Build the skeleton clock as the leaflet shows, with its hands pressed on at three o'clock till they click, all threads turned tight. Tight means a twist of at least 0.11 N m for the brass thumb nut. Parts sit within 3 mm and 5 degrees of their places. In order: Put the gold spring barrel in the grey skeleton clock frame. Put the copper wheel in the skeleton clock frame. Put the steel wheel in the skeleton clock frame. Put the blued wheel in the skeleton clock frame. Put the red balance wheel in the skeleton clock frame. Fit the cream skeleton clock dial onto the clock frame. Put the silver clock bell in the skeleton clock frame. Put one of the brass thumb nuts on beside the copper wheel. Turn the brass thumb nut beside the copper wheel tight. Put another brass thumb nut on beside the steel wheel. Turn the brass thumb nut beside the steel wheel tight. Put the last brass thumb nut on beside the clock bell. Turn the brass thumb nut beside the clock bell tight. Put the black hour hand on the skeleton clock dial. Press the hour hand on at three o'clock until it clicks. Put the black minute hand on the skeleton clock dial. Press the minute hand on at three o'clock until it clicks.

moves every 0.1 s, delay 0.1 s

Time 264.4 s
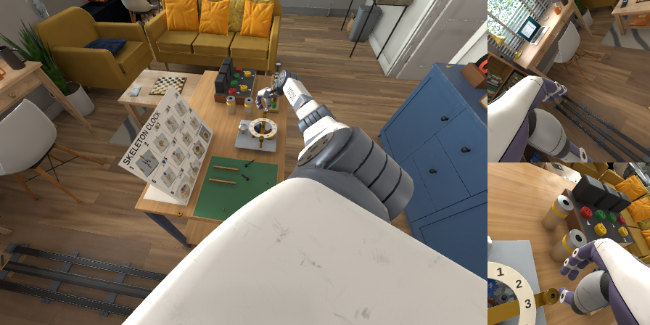C555 R526659441500600500436500577018t513533623i524565625m506565625r490541566l478539560e554597345 L381562276500600500578500438096t515512623i521394624m504394625r487393622l472396602e376544186 E448555

R502501486t503494501e519504489
R499501485t504494501e518503489
R498500489t505496501
Rt503499500
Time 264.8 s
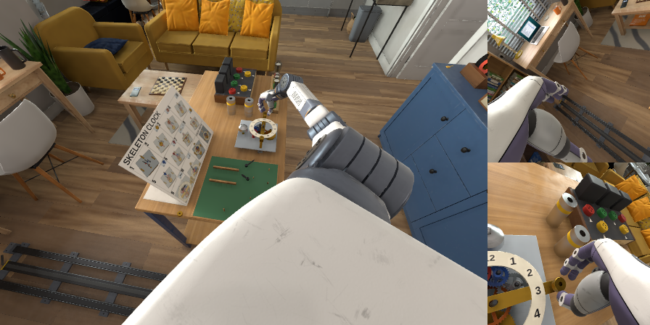C555 R527660436500600500436500577024t514527624i524565625m506565625r490541566l478539560e561599340 L381563276500600500578500438096t515512623i521394624m504394625r487393622l472396602e376544186 E448555

Rt500502500
hold
Rt498502500
R498500500t499501500
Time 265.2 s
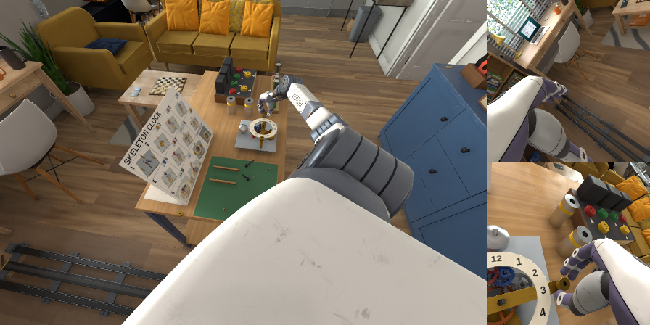C555 R527660435500600500436500577023t516527625i524565625m506565625r490541566l478539560e563600340 L381563276500600500578500438096t515512623i521394624m504394625r487393622l472396602e376544186 E448555

R492499500
R488499502
R486499505
R488500509t501504499
